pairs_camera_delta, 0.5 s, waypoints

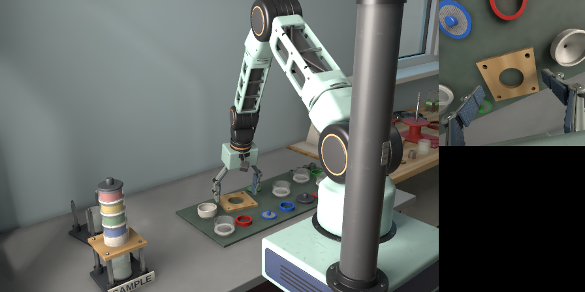R 53 153 1403, -5 84 54, -93 15 -33, 115. Base. Camera 1436, -3 -94 -34

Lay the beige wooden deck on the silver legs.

position x=+0 y=+13 z=+5 rotation rx=+0.6 ry=+0.1 rz=+0.2 grip=-1 | base forward=+0 left=+0 turn_left=+0.0
